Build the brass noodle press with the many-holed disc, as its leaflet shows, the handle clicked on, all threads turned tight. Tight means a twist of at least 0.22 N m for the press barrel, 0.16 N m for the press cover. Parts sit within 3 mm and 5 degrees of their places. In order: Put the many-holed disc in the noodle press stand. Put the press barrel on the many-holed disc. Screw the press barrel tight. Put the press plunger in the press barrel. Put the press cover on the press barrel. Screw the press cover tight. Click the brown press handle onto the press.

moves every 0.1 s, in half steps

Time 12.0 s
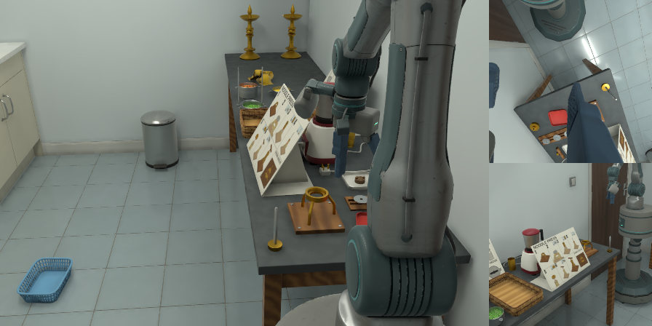C527 R553621475500600501420500559090e552506395

R500498497
B499502499
B497506497
B495511494
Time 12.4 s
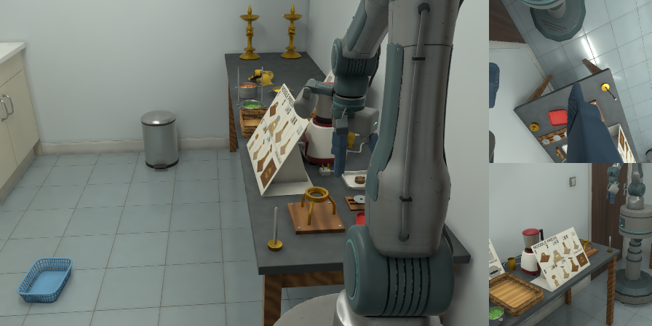C527 R552621476500600501420500560090e551506395

B493517491
B490523488
B488528485
B485534483
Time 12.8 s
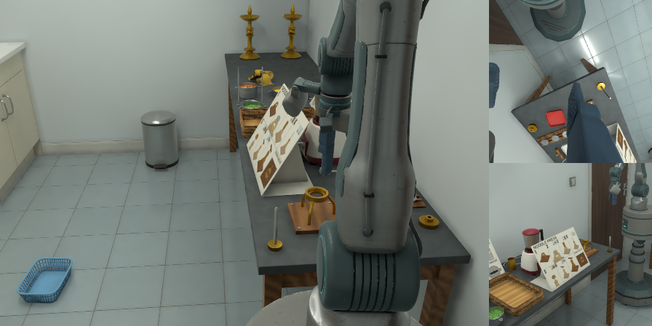C527 R545621478500600501422500563090e542506398

B483539480
B482543477
B480548475
B478552474
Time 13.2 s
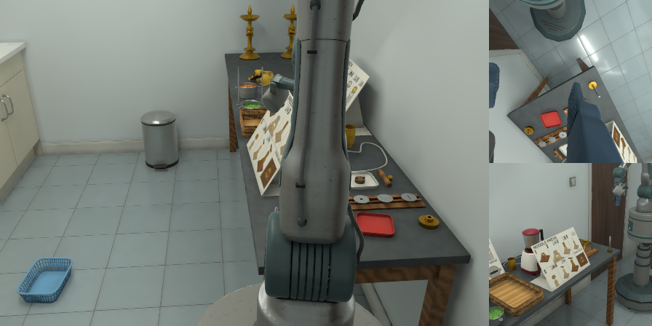C527 R532621483500600501427500568090e524506403

B477555472
B476558470
B474562468
B473564467
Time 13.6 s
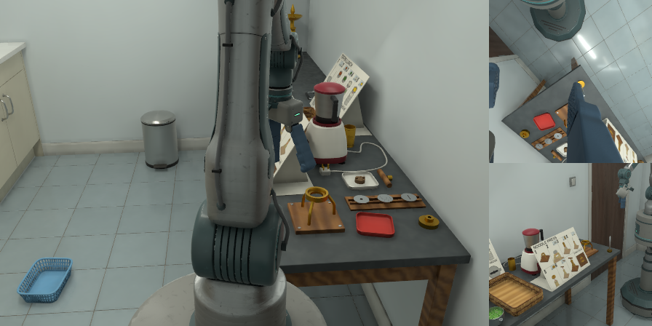C527 R515621492500600501434500575090e501506412

B473565466
B473566465
B472568465
B472568465
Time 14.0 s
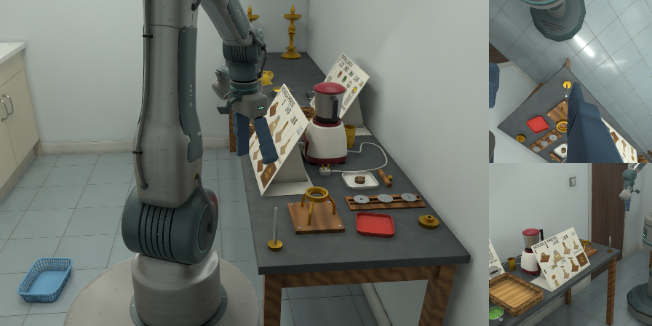C527 R500621502500600500441500581090e475506425

B472567465
B473566466
B473565467
B474564467
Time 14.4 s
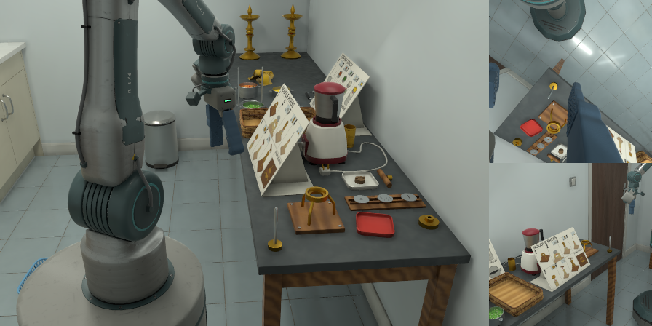C527 R481621516500600500451500587090e451506441

B475562468
B476558470
B477555472
B478551474
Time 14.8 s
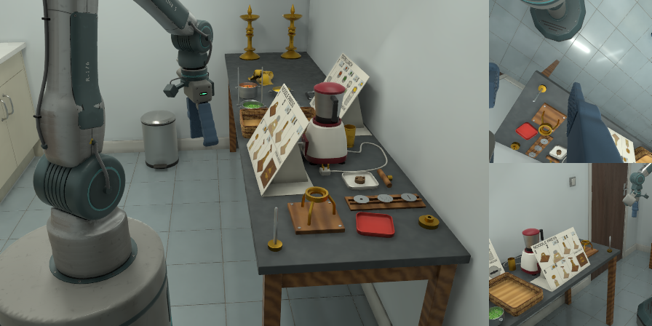C527 R468621529500600500459500591090e431506457

B480547475
B482543477
B484539480
B486533483
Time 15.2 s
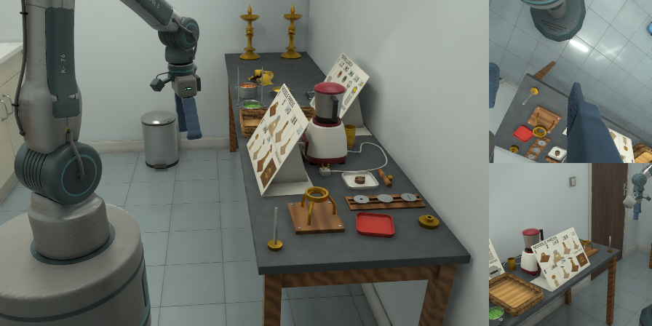C527 R460621538501600500464500593090e417506471

B488528486
B490522488
B492517491
B495511494
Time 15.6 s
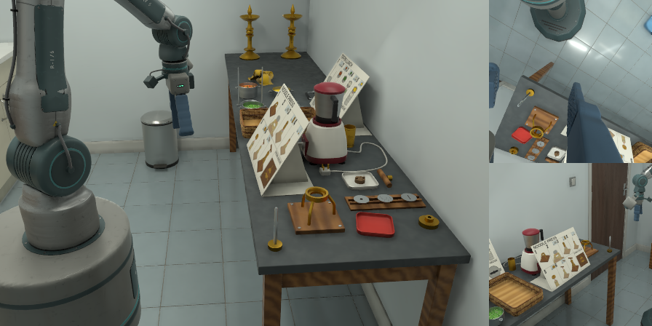C527 R455621544501600500468500595090e410506478

B498505497
B500503499
B502506497
B504512494
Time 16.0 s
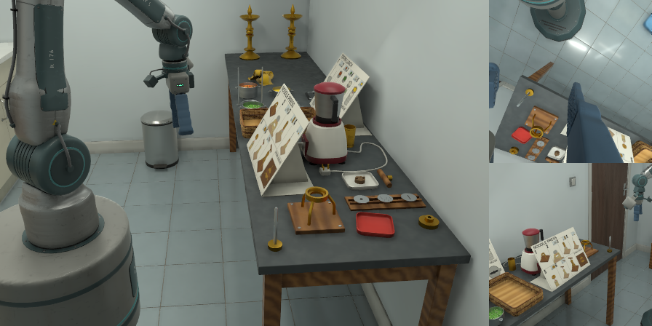C527 R456620545501600500469500595090e409506480

B505519491
B507525488
B509530484
B510535482
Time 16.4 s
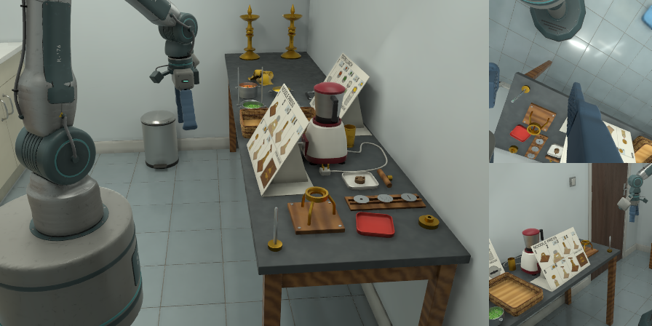C527 R459621555501600500473500596090e409506490

B512541480
B514546477
B515550474
B516554473
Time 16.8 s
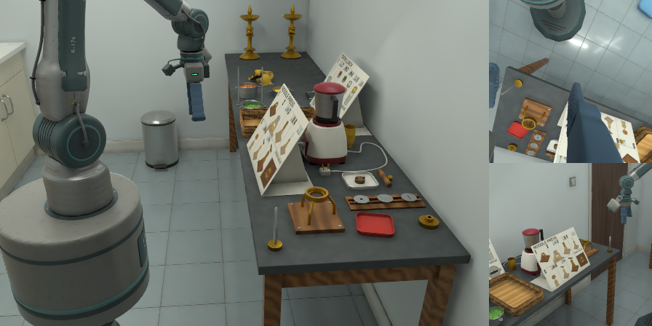C527 R465621571500600500480500598090e411506509

B517558471
B519561469
B520564468
B520566467
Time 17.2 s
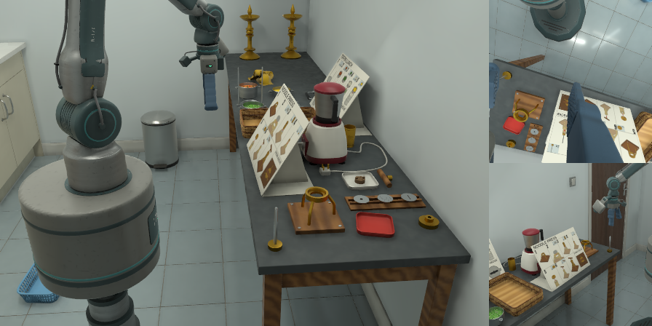C527 R475621592501600500489500599090e415506535

B521568466
B522569465
B522570465
B521570465
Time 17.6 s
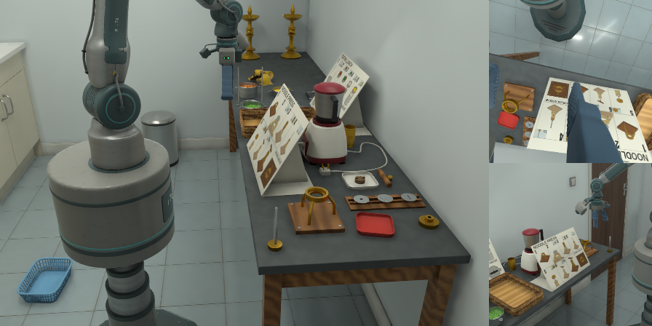C527 R488621614501600500500500600090e422506564

B521569465
B521569465
B521568466
B521566467
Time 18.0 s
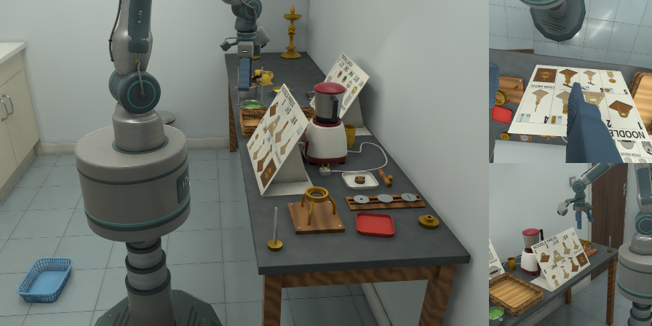C527 R502621632501600500509500600090e433506591

B520563468
B518560469
B517557471
B516553473
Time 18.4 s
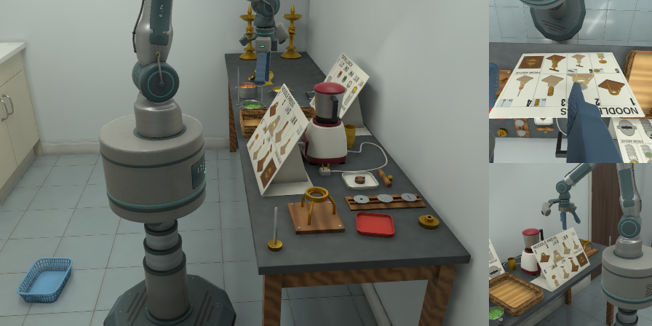C527 R519621651501600500519500598090e445506615

B515549475
B513545478
B512540480
B510534483
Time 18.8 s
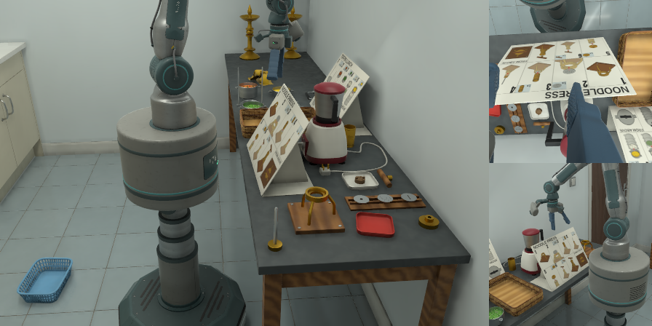C527 R531621662501600500526500597090e455506631

B509529485
B507524488
B505518491
B503511494
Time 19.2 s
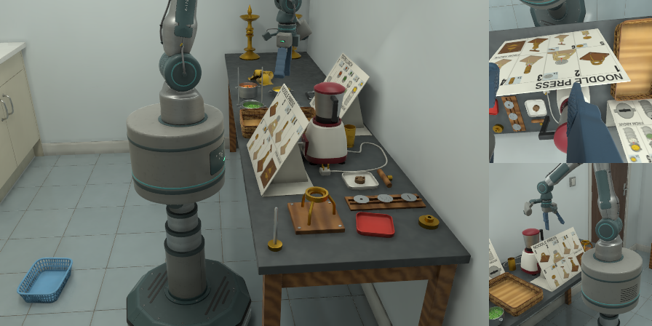C527 R537621667500600500529500596090e461506640

B501505497
hold
hold
hold
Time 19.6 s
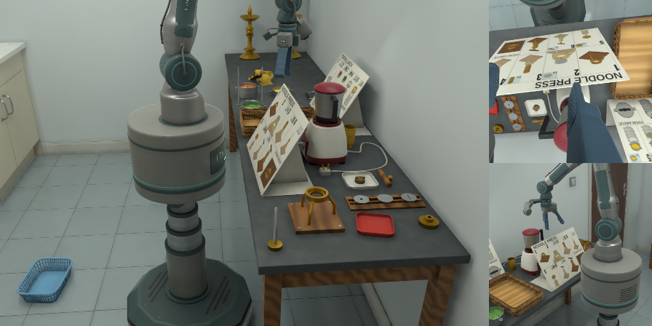C527 R537620667501600500529500596090e461506641

R516490484
R535486464500500500472
R556504443
R572530429
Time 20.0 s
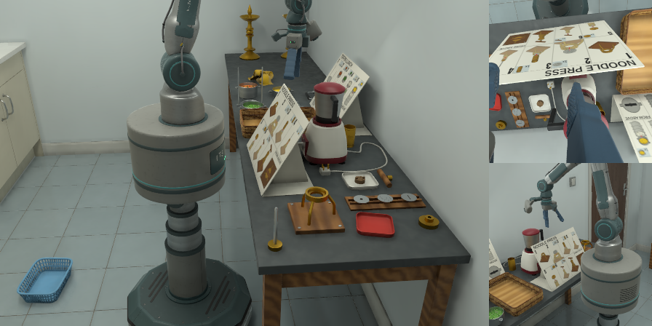C527 R547621658500600500529500596086e466507641

R581546422
R580552420499498498500
R576554422501490497500
R576558420501484497500
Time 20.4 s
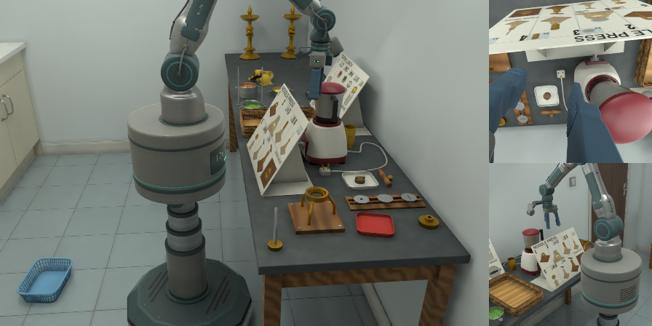C527 R565633641499600502525498597062e485513638

R576560422503482495500
R575562423503480495500
R573564424503480497500
R573566425504480497500
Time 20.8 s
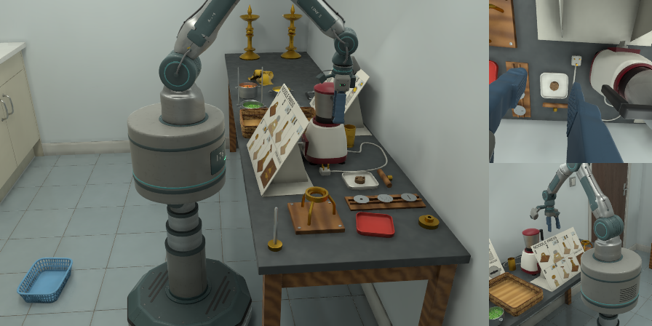C527 R581647624500600505510495599062e504523630

R573568426504478497500
R571570427504478498500
R572572428504482498500
R570572430502484498500
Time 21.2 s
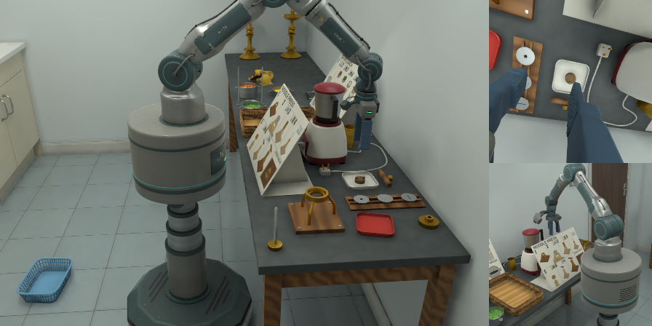C527 R598663608498600509495491600062e521540620

R570574432500490498500
R568574436500496498500
R561572443
R551566451
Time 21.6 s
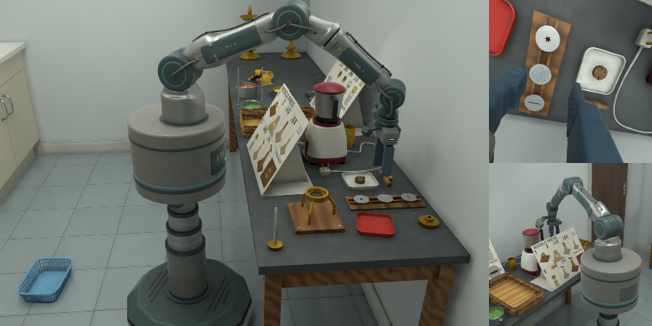C527 R612679595498600509492491599062e534562611

R538560462
R526552474
R514544488
R506532496
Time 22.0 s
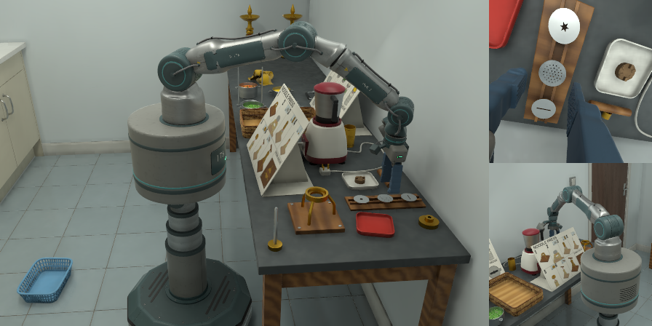C527 R617690590498600509492491599062e539577608

R500516500
hold
hold
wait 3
R498496502
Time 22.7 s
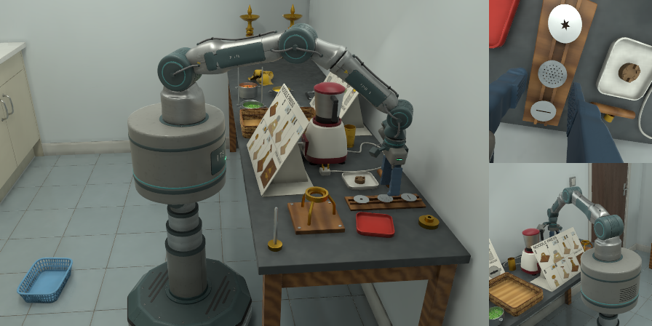C527 R617691590499600509492491599062e539579607

R496494502
hold
hold
hold
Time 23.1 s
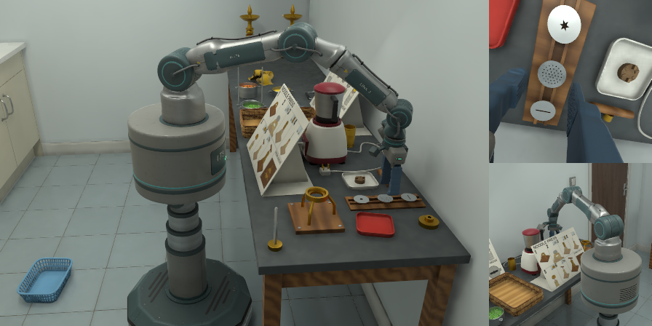C527 R617691590499600509492491599062e539578608

R492514498
R486532494500500498500
R488538494
R494532496
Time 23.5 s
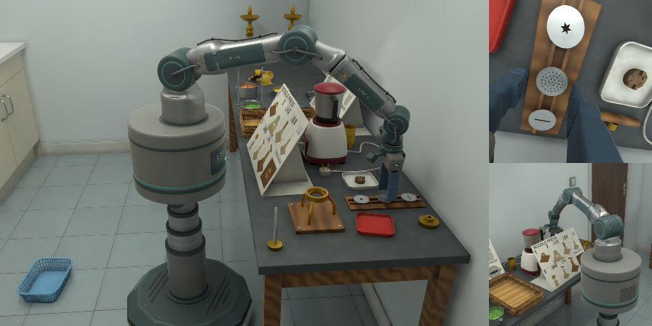C527 R615697589500600509492491599062e540580607

R498524496
R498516496
hold
hold
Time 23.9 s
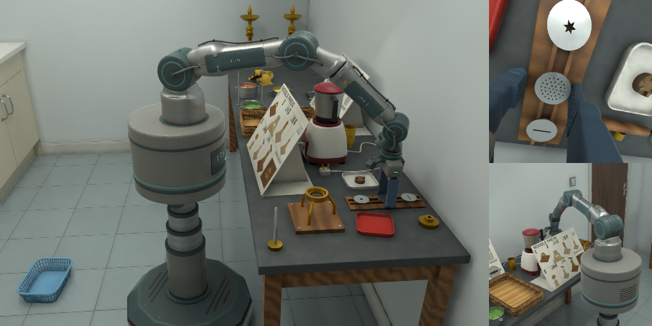C527 R615701588499600509492491599062e540584606

R498496500500500500483
hold
hold
hold
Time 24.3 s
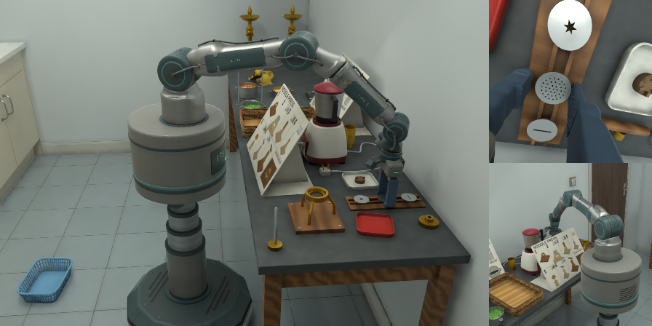C527 R615701588499600509492491599049e540584606

hold
hold
R498496500500500500496
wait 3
R498472502
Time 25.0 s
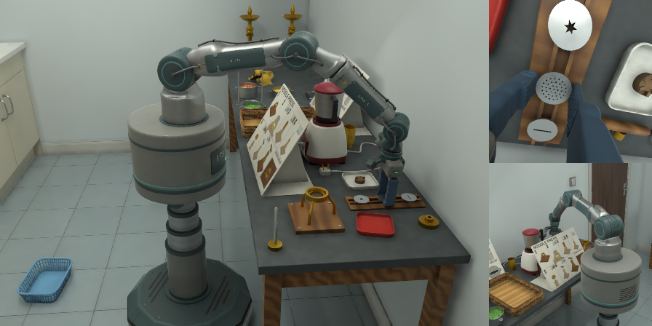C527 R615701588499600509492491599048e540584606

R496444498
R480424484
R460422467
R439428451500498500500
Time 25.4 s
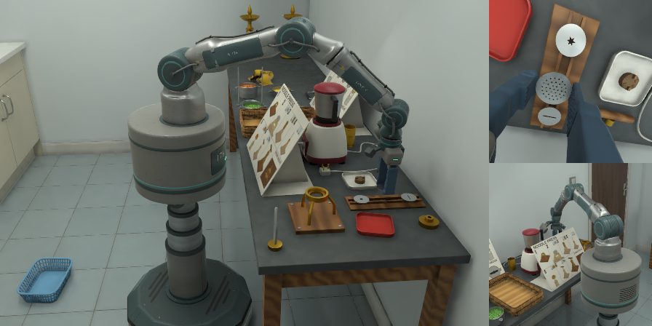C527 R612687584500600509492491599048e536571605

R421442439500496500500
R411450438500490502500
R406452443500484502500
R401454451500480502500
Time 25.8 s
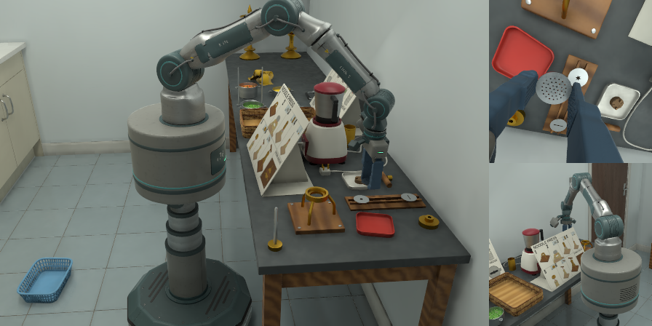C527 R596677573500600509486491599048e525554598

R395458460500480502500
R393464472500480502500
R394468480500480502500
R400478488500482502500
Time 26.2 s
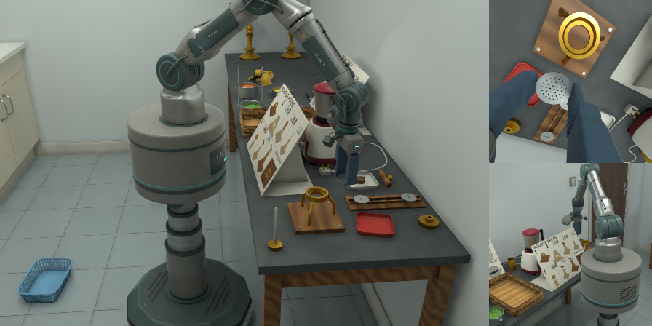C527 R571669564499600508470492595048e512540595

R411488492500484502500
R428502498499486502500
R444514499499490502500
R466524501499494502500
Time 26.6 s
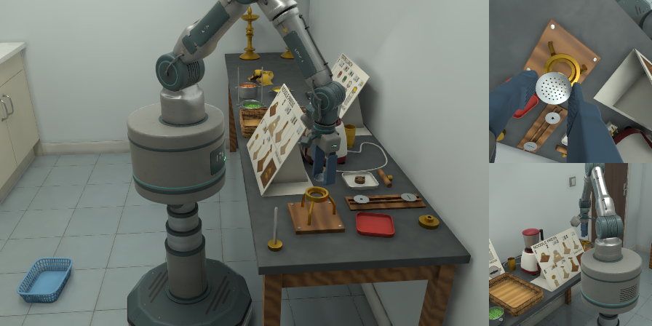C527 R554669563498600508460492591048e504534594

R485524501499496502500
R497514503
hold
hold
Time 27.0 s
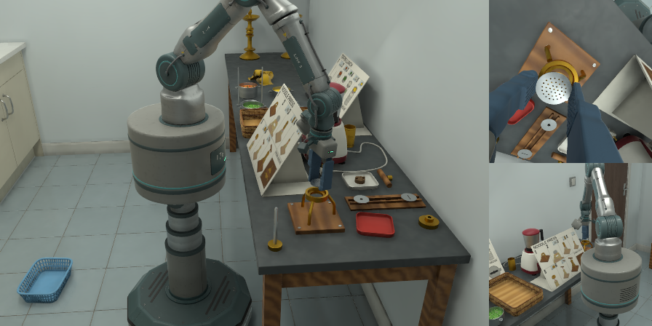C527 R553673563497600508458492591048e505536593

R497496501
R497500501
R496512505
R495522509
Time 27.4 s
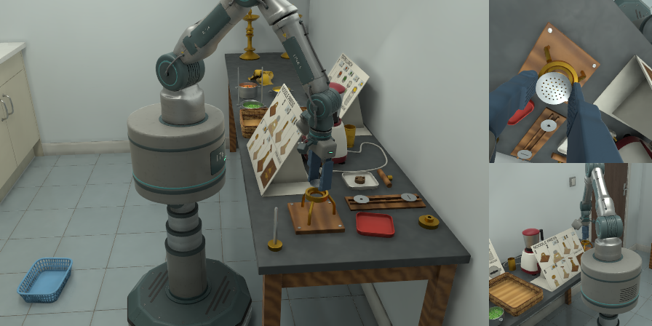C527 R553673563497600508459492591048e506536593

R496524509
R498520506
R497514503
R497508501500500500510
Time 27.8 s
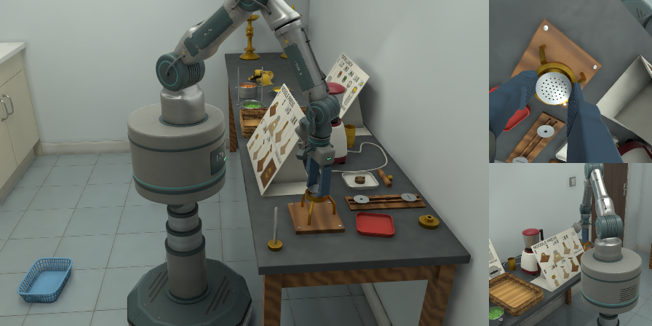C527 R552679564496600508458492591048e508539591

R499502502500500500507
hold
R499498502
hold
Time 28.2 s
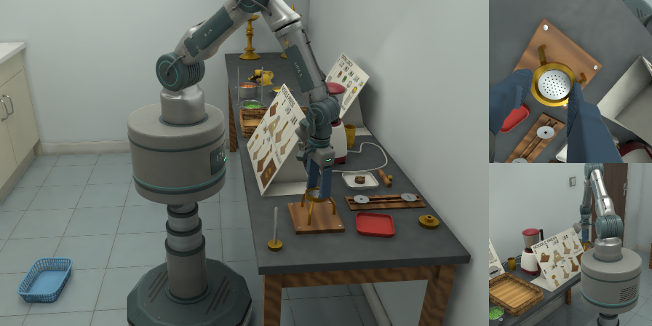C527 R552680564496600508458491591056e508539591

hold
hold
R500468504500498500500
R503434508500494500500
R514406520498490499500
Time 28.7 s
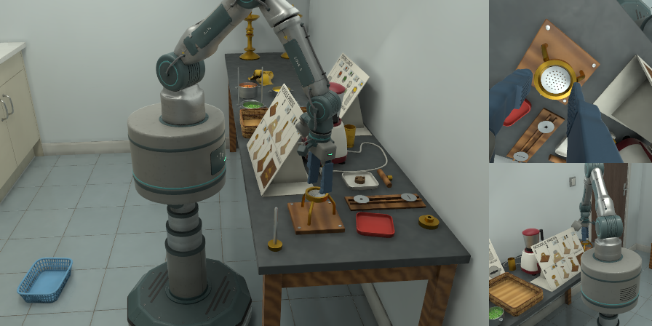C527 R553676564496600508457491590056e506535594

R526394536498488499508
R542392553498486499500
R552400564500484500500
R559410574500484500500
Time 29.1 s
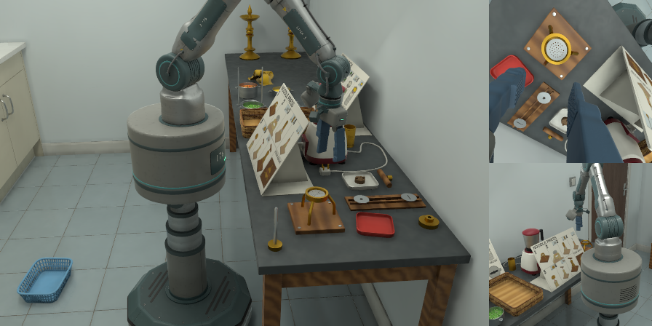C527 R561651575496600506447493585063e500525606

R562416579500484500500
R563424586500484500500
R564430590501484498500
R563436596501484498500
